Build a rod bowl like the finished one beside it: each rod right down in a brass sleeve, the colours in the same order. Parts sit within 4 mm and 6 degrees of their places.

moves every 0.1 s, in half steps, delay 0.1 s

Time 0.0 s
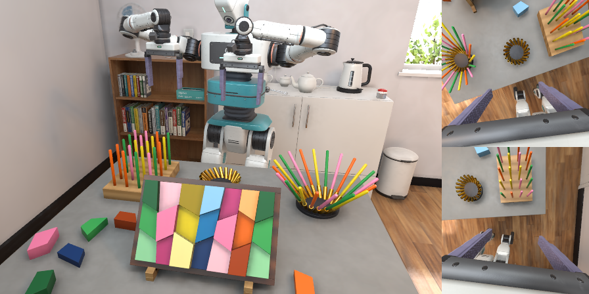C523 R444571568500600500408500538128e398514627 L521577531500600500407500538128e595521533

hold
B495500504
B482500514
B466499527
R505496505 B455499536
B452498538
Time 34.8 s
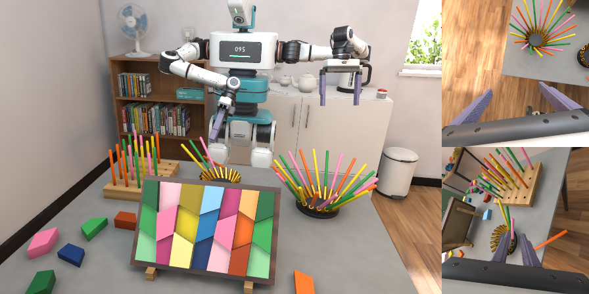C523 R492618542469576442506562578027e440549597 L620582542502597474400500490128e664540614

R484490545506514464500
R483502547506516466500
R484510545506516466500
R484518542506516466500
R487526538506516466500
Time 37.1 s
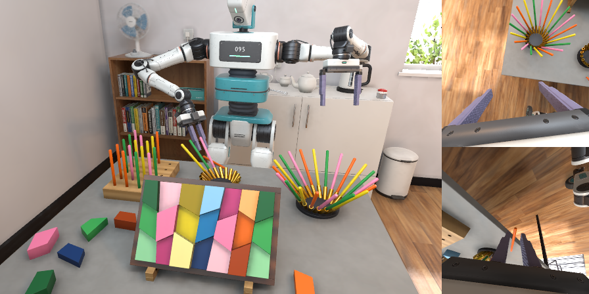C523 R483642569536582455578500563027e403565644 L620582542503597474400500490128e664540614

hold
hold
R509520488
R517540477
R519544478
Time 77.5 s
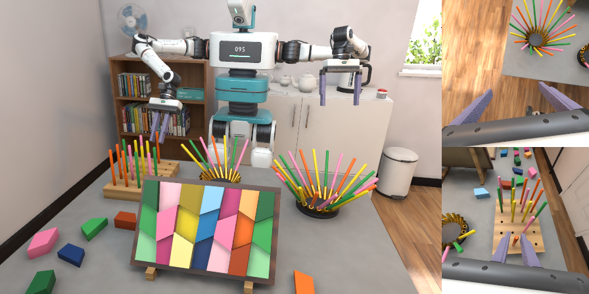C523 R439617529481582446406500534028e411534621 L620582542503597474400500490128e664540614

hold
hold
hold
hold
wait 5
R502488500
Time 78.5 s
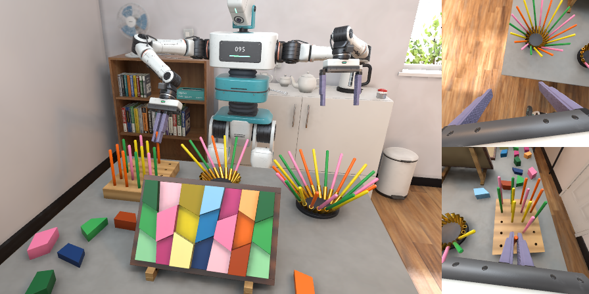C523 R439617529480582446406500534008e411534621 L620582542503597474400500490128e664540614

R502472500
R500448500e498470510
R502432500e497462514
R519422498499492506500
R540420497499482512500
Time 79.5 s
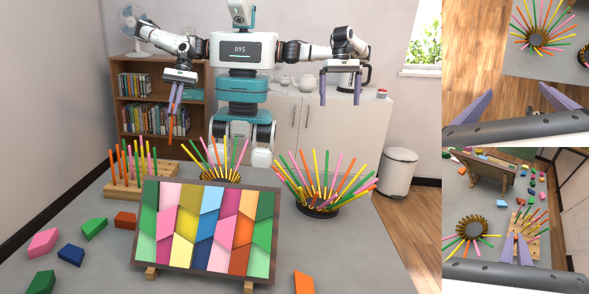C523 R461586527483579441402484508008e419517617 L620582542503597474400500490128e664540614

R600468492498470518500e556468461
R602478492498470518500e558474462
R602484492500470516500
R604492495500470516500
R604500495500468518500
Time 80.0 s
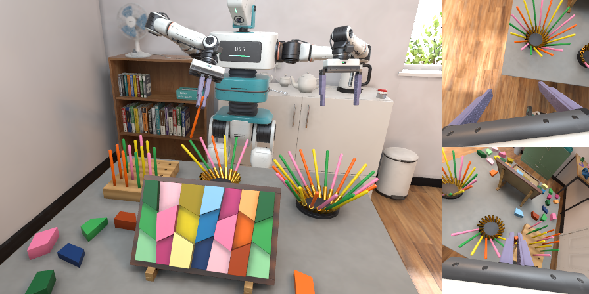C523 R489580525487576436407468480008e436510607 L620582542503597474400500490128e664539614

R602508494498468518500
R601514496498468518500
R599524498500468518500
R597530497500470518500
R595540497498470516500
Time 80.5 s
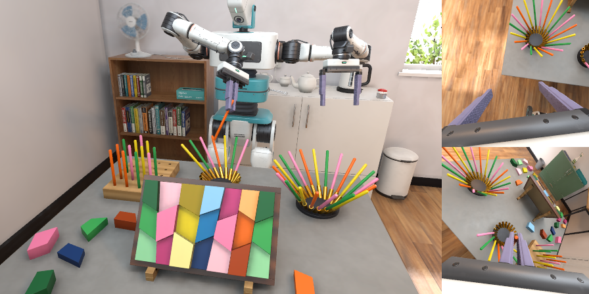C523 R516585524493574433424452455008e455511598 L620582542503597474400500490128e664539614

R593548497498468516500
R587558497500468518500
R579568497500470518500
R564580496498472516500
R548586495499474514500
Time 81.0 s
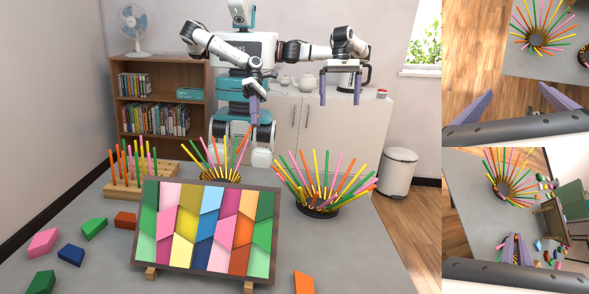C523 R538602524499573431449441438008e474521592 L620582542503597474400500490128e664539614

R526572496500480510500
R507552497500486508500
R498526500
hold
R500500500
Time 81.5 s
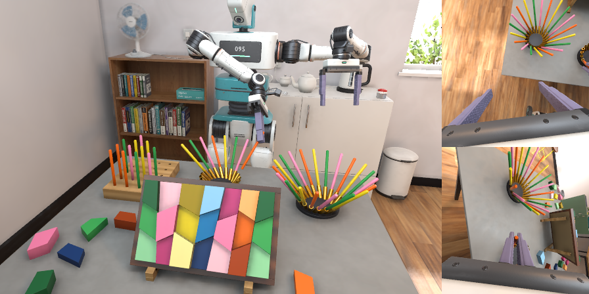C523 R541614523502573431460438433008e478528591 L620582542503597474400500490128e664539614

hold
R498500500
R493506494
R490510491
R490512491500498500500
R492512492
R492514492
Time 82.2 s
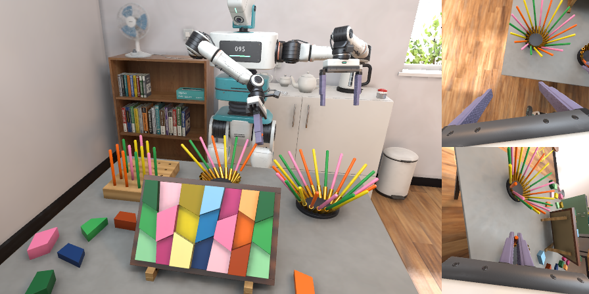C523 R540616521503573431460438432008e477529591 L620582542503597474400500490128e664539614

R490516491e488520497
R484522488e480532496
R481528485e482534496
R483526486
R488520491
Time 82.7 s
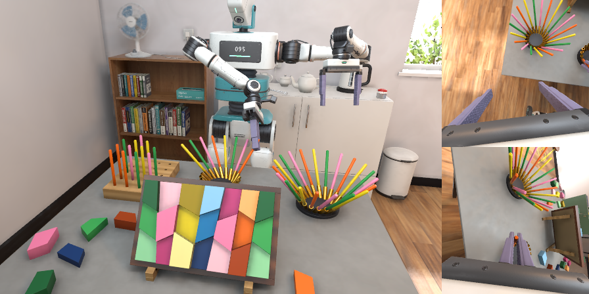C523 R536622518503573431460438432008e474536590 L620582542503597474400500490128e664540614

R493510496
hold
hold
R498502500500502500519
hold
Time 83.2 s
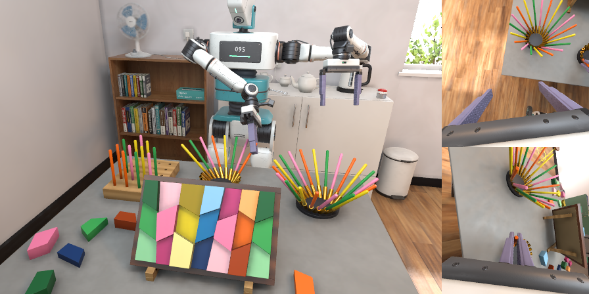C523 R535623517503572431460438433008e473537590 L620582542502597474400500490128e664540614

hold
hold
hold
hold
R502496502
R500482516500504498500
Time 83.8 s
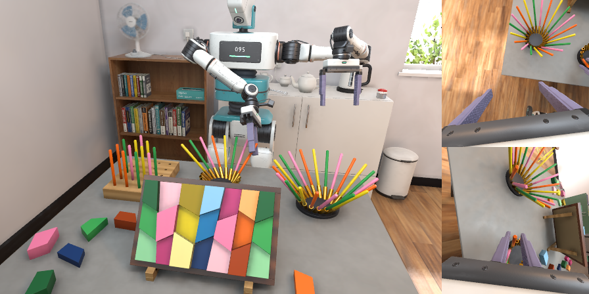C523 R534624517502573431460438433027e473537590 L620582542503597474400500490128e664540614

R501462533501508494500
R499438549501514488500
R494420554501518486500
R487406538504522484500
R480402514504524484500
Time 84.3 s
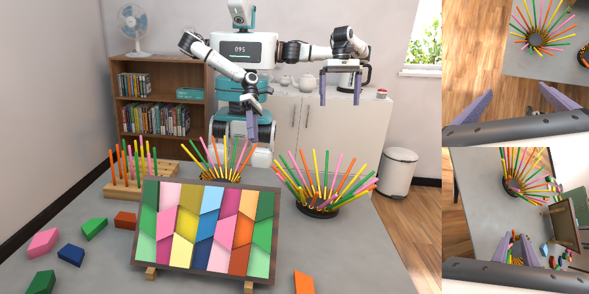C523 R533608528501573432447442438027e467524592 L620582542502597474400500490128e664540614

R470414477504522484500
R466438449503520486500
R471478448503516488500
R482512463502510492500
R492518482
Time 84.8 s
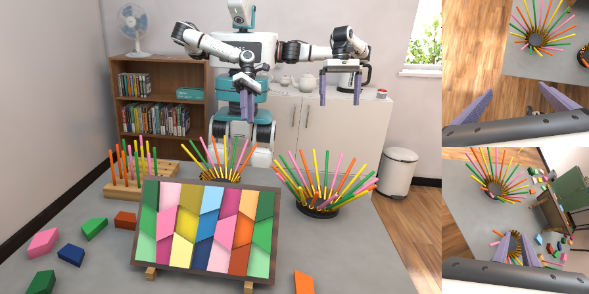C523 R526593520499575434430452447027e461521593 L620582542503597474400500490128e664540614

hold
hold
hold
B501500503
B504500512
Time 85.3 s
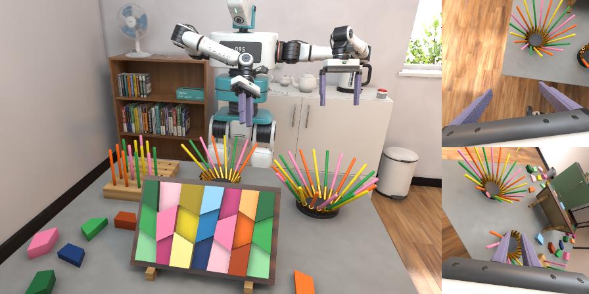C523 R526595519498575434429453448027e462522593 L620582542503597474400500490128e664540614

B508500524
B512500537
R502500498 L502502500 B515501548
B518501558
L504500501 B520501566
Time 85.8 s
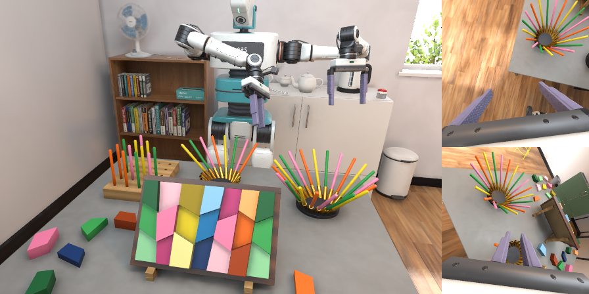C523 R543595513507575434436453439027e472522576 L634582548506597475403500478128e669540628

R502500500 L502500500 B522501572
B523502575
R502500500 B524502576
B523502575
B522501571
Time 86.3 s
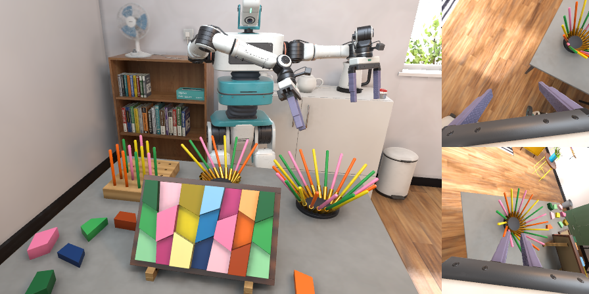C523 R584595509525575439456453424027e498522550 L661582568512597477412500452128e672540655

B520501565
B518501558
B515501549
R498500500 L500500500 B511501537
B507500524
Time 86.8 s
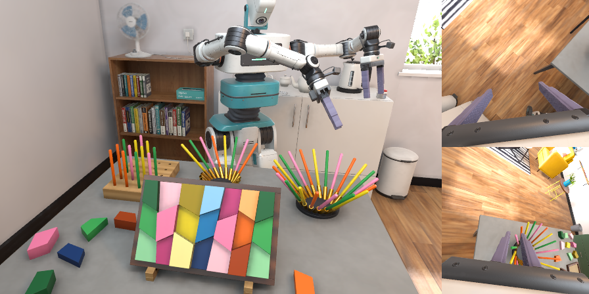C523 R615595514537575446473453416027e521522536 L678582588517597481425500434128e670540674

B503500512
R497500497 L498500498
L498500498
R500500500
hold
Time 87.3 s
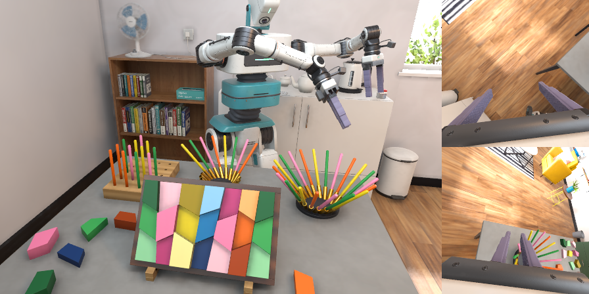C523 R619595515539575447476453415027e523522535 L679582592518597481428500431128e670540676

hold
R474496498502506498500
R444490495503514497500
R415484495505522495500
R397482495508528494500
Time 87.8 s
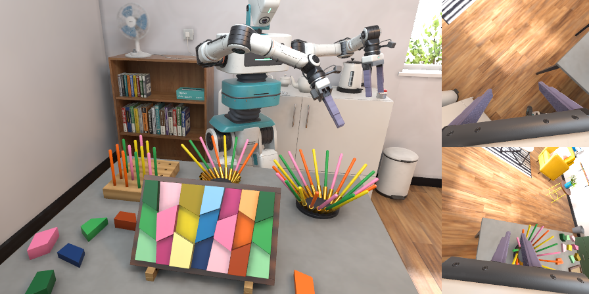C523 R608593515536575445467455417027e515519532 L679582591518597481427500431128e670540676

R389482493508534494500
R387482493508536494500
R387484493508536492500
R387486493508536492500
R389490493510538494500
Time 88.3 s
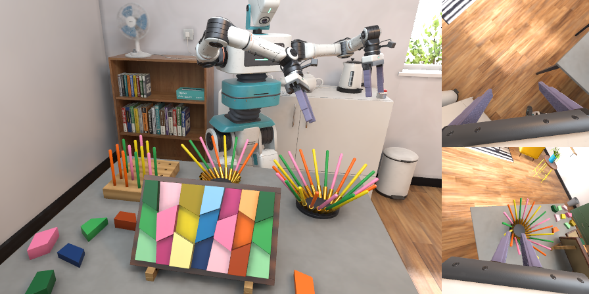C523 R578588513524577441439465429027e494514528 L679582592518597481427500431128e670540676

R391492494510538494500
R393492494508538494500
R393494494508538492500
R395496495510538492500
R397498495510538494500
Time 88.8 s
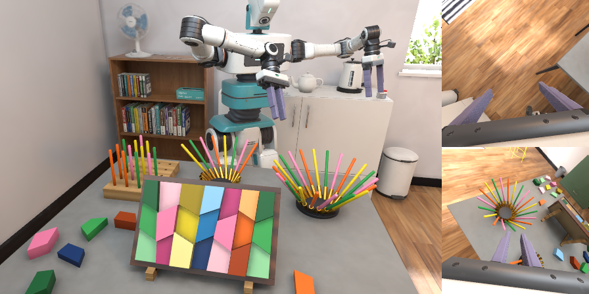C523 R549586511510580442416476452027e473514529 L679582592518597481427500431128e670540676

R397500495508536494500e424506520
R399500493508536494500e419506525
R399500493510538492500
R398502495510538492500
R398506495508536494500
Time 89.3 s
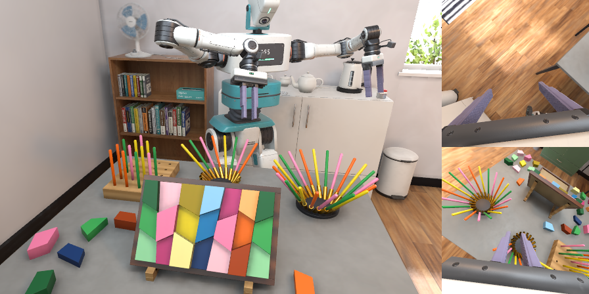C523 R522586509497585447403486482027e450518536 L679582592518597481427500431128e670540676

R400506496508536494500
R400506496508538492500
R399508493508538492500
R397512495508536494500
R397512495510536494500
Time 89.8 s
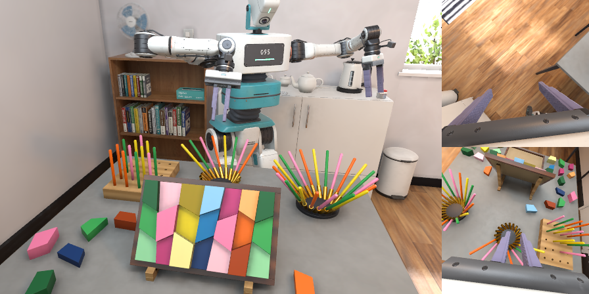C523 R494589508488589457401494515027e428530550 L679582592518597481427500431128e670540676

R395514495508536494500
R393516494508536494500
R392520496508536494500
R392522496508536492500
R390524496508536494500
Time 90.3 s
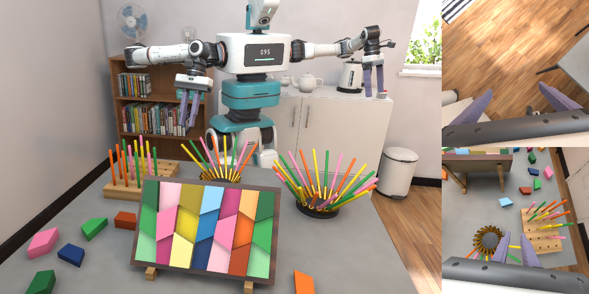C523 R465593507483594469412499547027e415543569 L679582592518597481427500431128e670540676

R390526496508534494500e484544554
R395530495508532494500
R401534494505528495500
R421532496505522497500
R449524499502516498500
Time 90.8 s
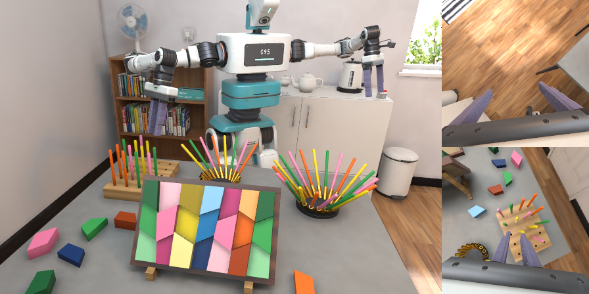C523 R438602505482596481428500569027e412551581 L679582592518597481427500431128e670540676

R476512499500508500500
R492504498
hold
hold
R499512504
R496526507500502500500
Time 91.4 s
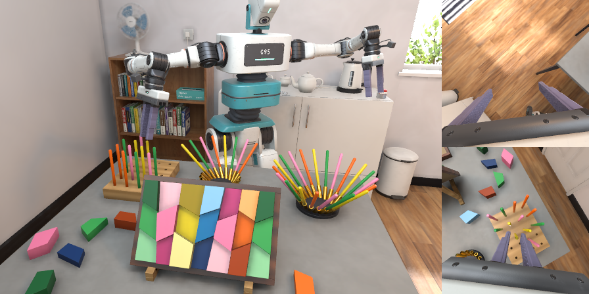C523 R435604505481596482430500572027e412552582 L679582592518597481428500431128e670540676

R496546507
R498558502e500510508
R498554500
R500542498
R502524500
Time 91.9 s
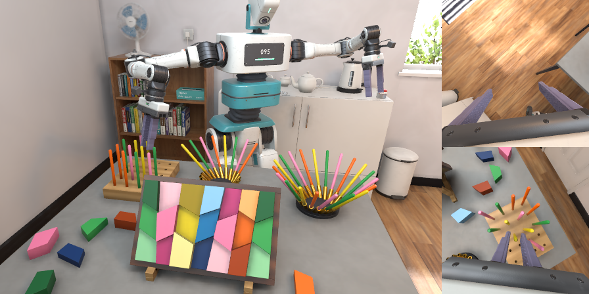C523 R434616506481597482431500573027e411553584 L679582591518597481427500431128e670540676

hold
hold
R500498500500500500472
hold
hold
hold
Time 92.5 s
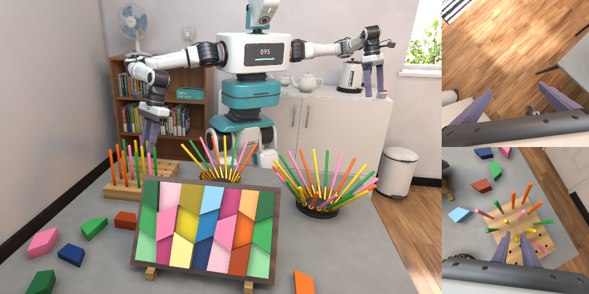C523 R434618506481597482431500572011e411553584 L679582592518597481427500431128e670540676

hold
R500500500
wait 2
R500486500
R500470500
R500450500
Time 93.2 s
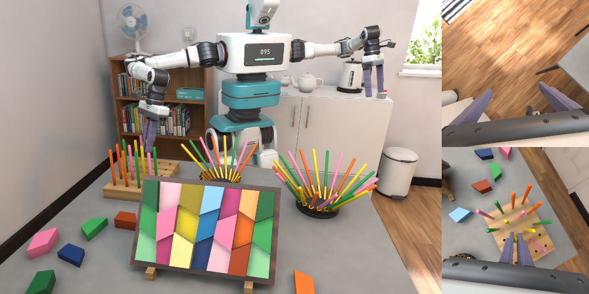C523 R434615506481597482431500572009e411553584 L679582592518597481427500431128e670540676

R504436501500498500500
R522428501501490506500e503492478
R545428502504482511500e507482459
R569440505507476516500
R587454507507474516500
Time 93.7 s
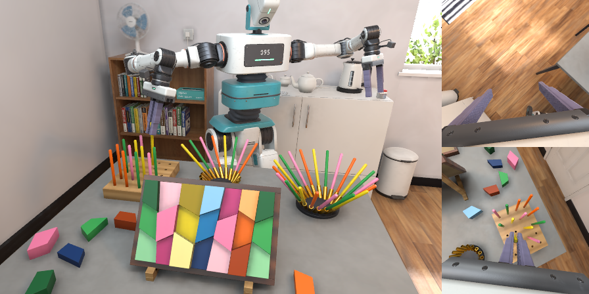C523 R443597507477595481423494564009e413548576 L679582592518597481428500431128e670540675

R596468510505472515500
R599476508505472515500
R601486508507470516500
R601490508507470516500e558436417
R601494507507470516500e568438417
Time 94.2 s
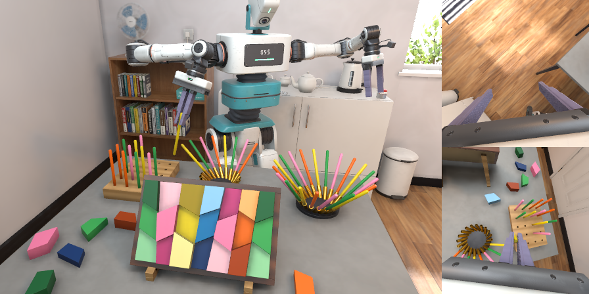C523 R470591509467592478411477540009e424533555 L679582592518597481428500431128e670540675

R601494507505470515500e584442419
R603502507507470516500
R601504507507470516500
R601506507507470516500
R601508507505468515500e616462450
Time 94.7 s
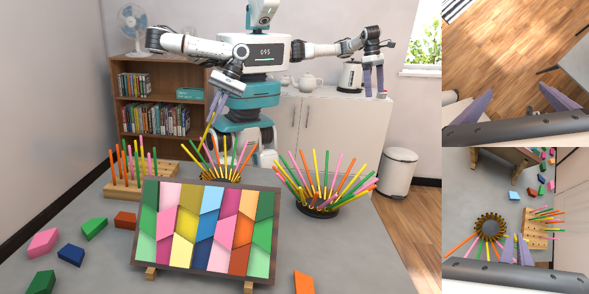C523 R497591511458587472409460513009e451521534 L679582592518597481428500431128e670540675

R602510505505468515500e623458464
R602512505507468516500e623474473
R602516505507468516500e620494478
R600522504505468515500e618506486
R598528502505470515500e619502498
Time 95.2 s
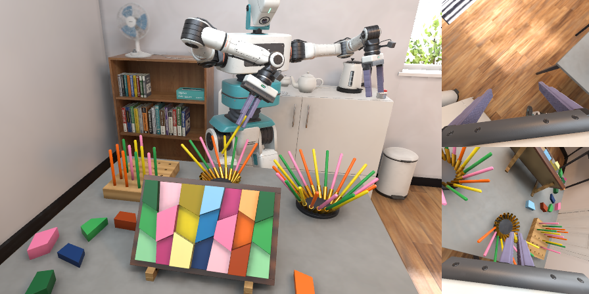C523 R525595513454581464417446484009e486516527 L679582591518597481428500431128e670540675

R595534497505470515500e619500511
R586550493505470515500
R572562492505472513500
R543560493504478509500
R513548497501486506500
